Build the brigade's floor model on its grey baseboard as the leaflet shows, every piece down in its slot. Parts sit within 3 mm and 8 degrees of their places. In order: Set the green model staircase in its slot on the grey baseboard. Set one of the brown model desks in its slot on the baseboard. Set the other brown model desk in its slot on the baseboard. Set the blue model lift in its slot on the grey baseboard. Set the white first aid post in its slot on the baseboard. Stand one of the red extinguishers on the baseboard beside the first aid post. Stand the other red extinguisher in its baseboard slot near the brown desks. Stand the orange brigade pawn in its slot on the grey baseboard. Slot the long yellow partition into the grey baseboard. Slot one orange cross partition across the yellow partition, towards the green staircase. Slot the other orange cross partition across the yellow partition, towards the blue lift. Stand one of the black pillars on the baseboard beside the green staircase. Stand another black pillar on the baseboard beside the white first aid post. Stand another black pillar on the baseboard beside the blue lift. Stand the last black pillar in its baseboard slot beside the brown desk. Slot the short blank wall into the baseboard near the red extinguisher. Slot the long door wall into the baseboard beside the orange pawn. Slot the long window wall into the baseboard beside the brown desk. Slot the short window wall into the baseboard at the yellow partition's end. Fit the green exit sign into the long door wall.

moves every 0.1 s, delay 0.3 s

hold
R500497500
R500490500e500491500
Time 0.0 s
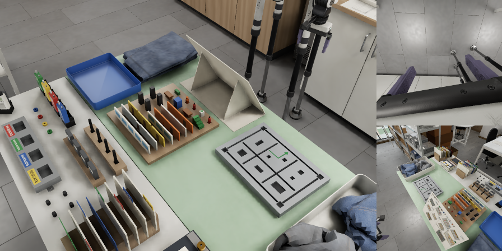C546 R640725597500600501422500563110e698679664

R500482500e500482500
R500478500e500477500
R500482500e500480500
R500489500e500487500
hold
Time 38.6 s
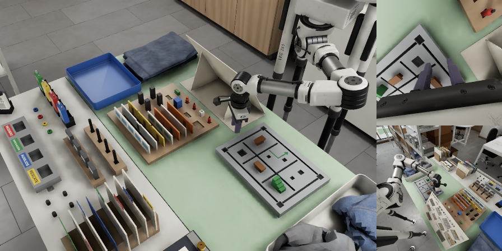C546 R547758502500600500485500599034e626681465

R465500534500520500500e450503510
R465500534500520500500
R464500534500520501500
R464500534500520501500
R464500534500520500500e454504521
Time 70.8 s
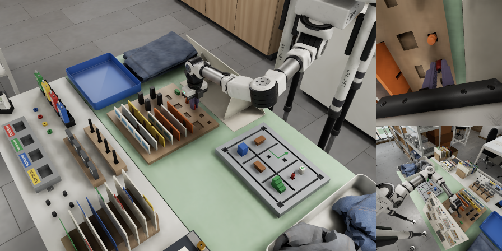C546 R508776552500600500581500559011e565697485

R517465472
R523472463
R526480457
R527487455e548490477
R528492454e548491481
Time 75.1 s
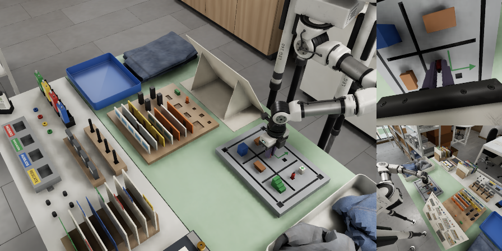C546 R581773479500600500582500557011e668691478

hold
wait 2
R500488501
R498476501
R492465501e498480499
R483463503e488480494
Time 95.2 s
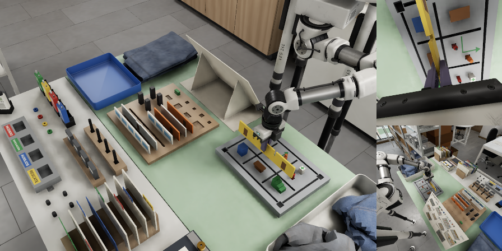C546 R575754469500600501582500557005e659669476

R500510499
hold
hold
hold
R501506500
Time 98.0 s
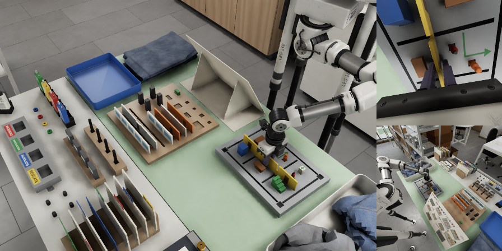C546 R578772468499600501582500557016e662680475

R491460507e497477504
R478465516
R466475525
R458486531e460493485
R456494532500499500507e453495485
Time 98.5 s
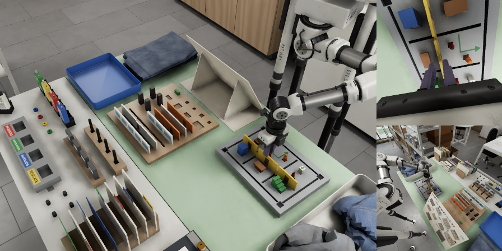C546 R576757470499600501582500557016e662672477

R456498533e450499486
R456500533e450503488
R455500533e448502491
R456500533500499500500e446502495
R456500533e446503498
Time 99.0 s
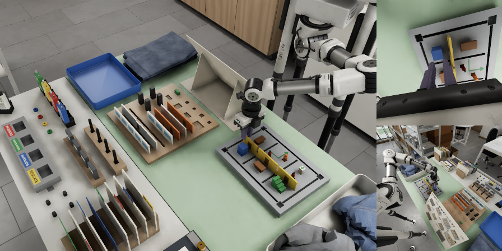C546 R554752486500600500582500557023e642668470

R456500533e446504501
R456500533e447504504
R456500533e447504508
R456500532500499500500e448505511
R456500532e449505514
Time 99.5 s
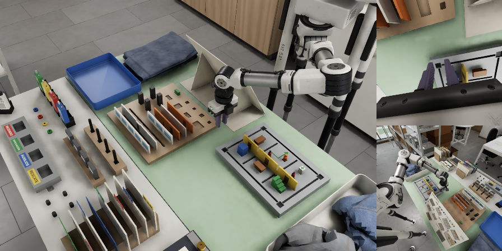C546 R532752503501600500581499558023e614670468

R456500533e451505517
R456500533e451506521
R458502532e455508522
R461505529500499501500e460509522
R469512523e468511519
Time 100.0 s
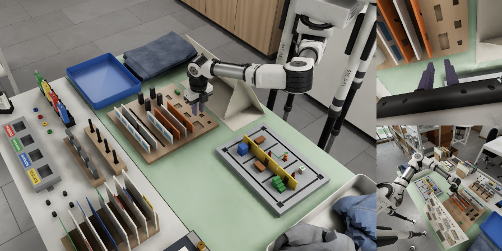C546 R509752519501600500581499559023e586672474

R478518516
R488519508
R496516503
R500509499
hold
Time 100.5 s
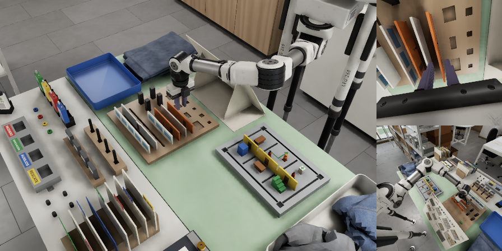C546 R492758531501600500580499559023e567677485

R500500500
hold
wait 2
R500510500
R500519500
R500526500e498512500
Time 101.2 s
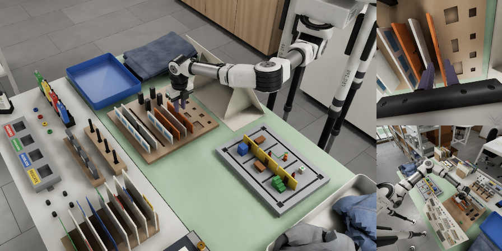C546 R492761531500600500580500559023e566680485

R500526499e497511501
R500522500e496510502
R500516500e498507501
R500508500
hold
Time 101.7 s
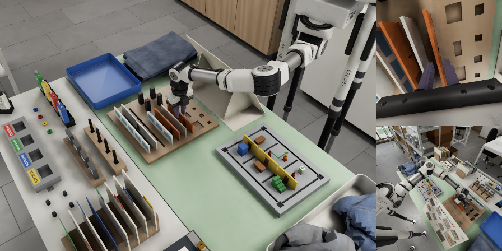C546 R492770531500600500580499559023e565685485

hold
R500500500500500500477
hold
hold
hold
hold
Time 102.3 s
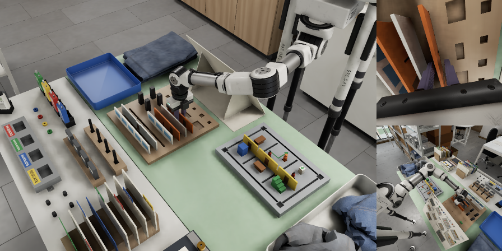C546 R492774531500600500580499559023e564687486

hold
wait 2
R500490499
R502478499500498500500
R508466495500494500500
R515461490501489500500e519475489
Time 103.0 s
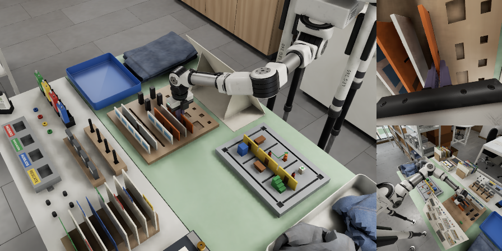C546 R492774531500600500580499559005e564687486

R524463482501485500500e528472485
R532469477500482499500e537475481
R538478473500481499500e542480480
R540484470500481499500e545482481
R542489469500481500500e548484483
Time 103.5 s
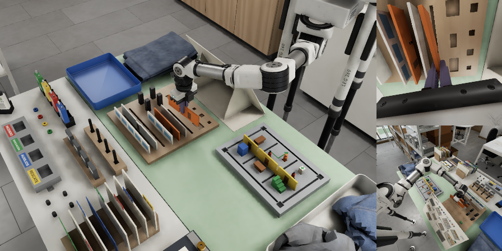C546 R496760528500600501573500568005e572677481

R542493469500481500500e548487486
R543496469500481500500e551489488
R543497468500481499500e550490491
R543498468500481499500
R542500469501481499500e553508492
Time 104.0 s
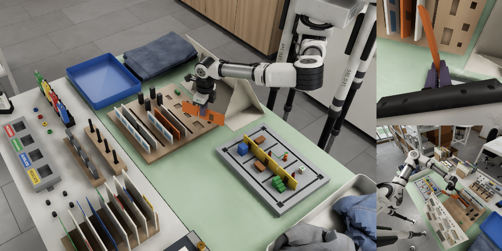C546 R519751512500600500543500590005e596668472

R543500468500481500500e555511495
R543500468500481500500e555505500
R543499468500482500500e551496506
R543500469500482499500e549494509
R543500468500481499500e547495512
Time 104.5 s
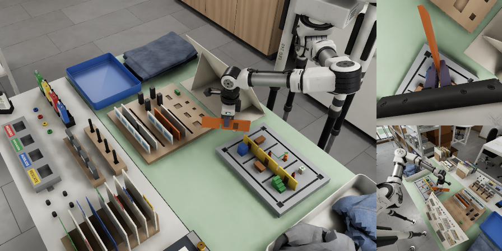C546 R539750498500600501514499599005e623668468

R543500469500481500500e546496515
R543500469500481500500e544496517
R543500469500481500500e540497518
R542500468500481499500e537498518
R540500470500483499500e533498518
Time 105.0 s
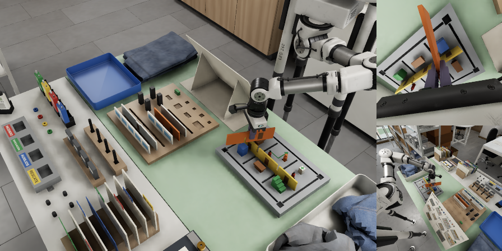C546 R563750480500600501477499597005e650666473

R535501474499486500500e527499517
R529502479499490500500e522500514
R520506485500494500500e513502508
R511509492e505504502
R504507497e502503500
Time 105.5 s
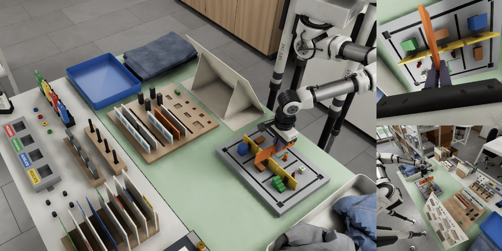C546 R584750465500600501448499585005e668665483

R501502499e500501500
hold
hold
R500503501
R501507501499499499500
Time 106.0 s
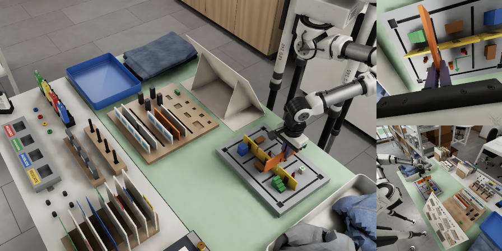C546 R590753461500600501444499583005e672666485

R501513501
R501517501500500500500
R500519501
R500520500500500499500
R500518500
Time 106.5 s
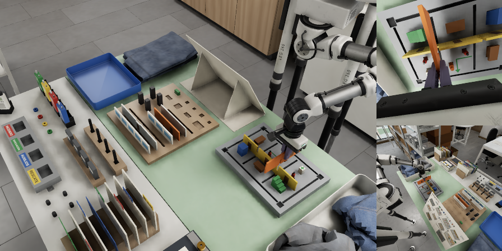C546 R590755461500600500443500582005e672667484

R500516499501500498500
R500513499
R500511500501500499500e495503496
R500509500
R500506500
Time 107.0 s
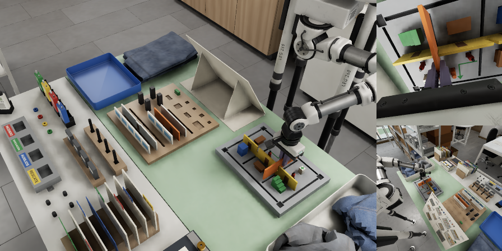C546 R590765461502600501443500582005e670673481

R500505500
R499503499
R499503499499500501500
R500504500
R501505500499500502500
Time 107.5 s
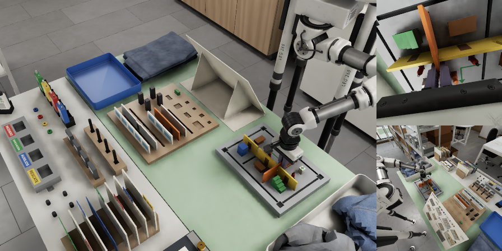C546 R590769461502600502443500582005e669675480

R501504500
hold
R500501500
hold
hold
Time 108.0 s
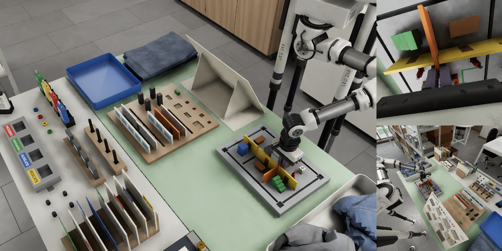C546 R590771461500600500443500582005e670676480

R500501500500500500511
hold
hold
hold
hold
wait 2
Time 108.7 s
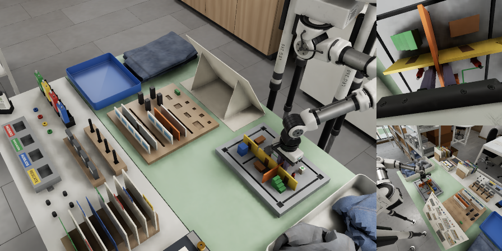C546 R590772461500600500443500582016e670677480

hold
R500489501
R500476501
R497461502500501500500e502477507
R492456505500503500500e497474506
R476464513500509500500e486480497
R460479522500515500500e472491486
R450491526500518500500e461499479
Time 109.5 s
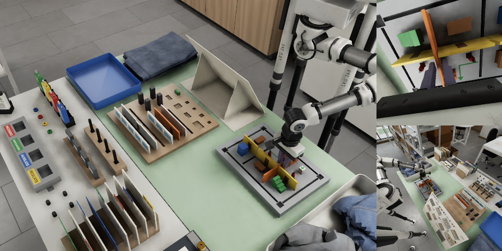C546 R590763461500600500443500582016e671672482

R449497527500520500507e456503478
R449499528501520500500e453505479
R449500528501520500500e450506481
R449501528500520500500e448507484
R449500527500520501500e447506488
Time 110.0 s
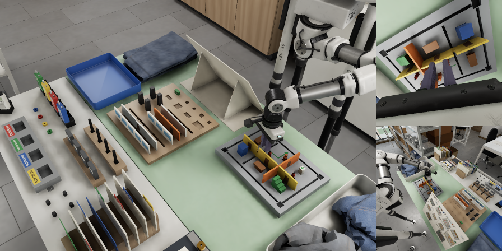C546 R570752472500600500466500594016e656667475

R449500527500520501500e447507491
R450500527500520500500e445508494
R450500528500520500500e445508498
R449500528500520501500e445508502
R449500528500520501500e446509505
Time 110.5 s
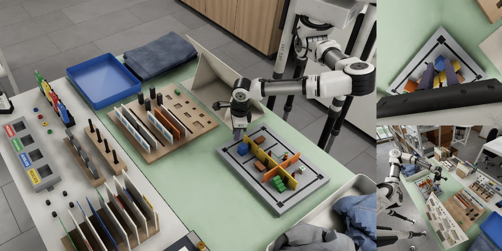C546 R544752485500600500502500600023e629670468

R450500527500520501500e446508509
R450500527500520500500e448508512
R450500528500520500500e447510516
R450500528500520501500e449510519
R450500527500520501500e451510522
